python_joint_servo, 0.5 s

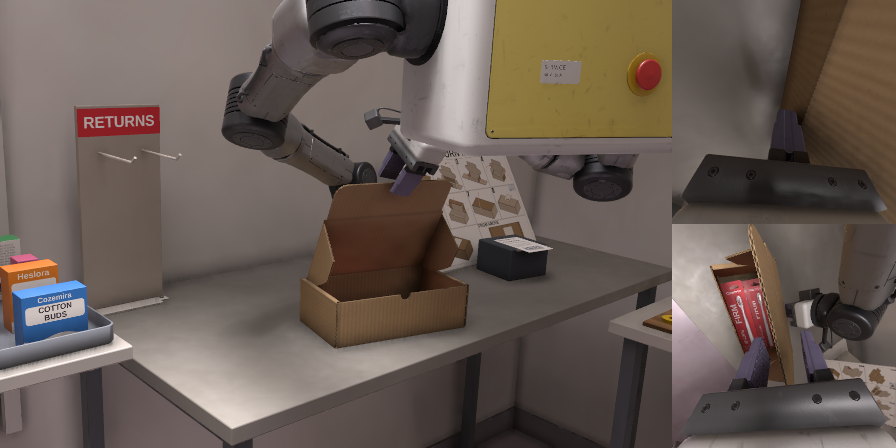R joints 46 23 -67 127 34 -94 -17, 410 -2 277, 41 29 -87, 89 10 45, 41. L joints 67 8 -105 62 89 -70 -29, 519 18 81, -22 -2 -98, -97 -11 22, 0. Torso joints 470. Base. Camera -763 542 496, 91 -34 -23, -34 -94 4
right.servo_j([0.805, 0.407, -1.172, 2.216, 0.593, -1.641, -0.304])
right.gripper.move(0.041)
left.servo_j([1.176, 0.139, -1.827, 1.074, 1.562, -1.228, -0.503])
left.gripper.move(0.000)
torso.move(0.470)
base.move(0.000, 0.000, 0.000)

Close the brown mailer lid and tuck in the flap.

right.servo_j([0.792, 0.403, -1.189, 2.181, 0.571, -1.605, -0.321])
right.gripper.move(0.001)
left.servo_j([1.176, 0.144, -1.828, 1.087, 1.559, -1.226, -0.494])
